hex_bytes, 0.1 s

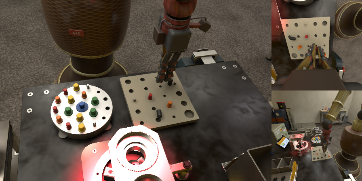R 122 479 475, 0 100 0, -26 1 97, 7. Base. Camera 547, 6 76 65, 100 -8 0

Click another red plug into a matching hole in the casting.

8548097A58117F8764FFC800800800
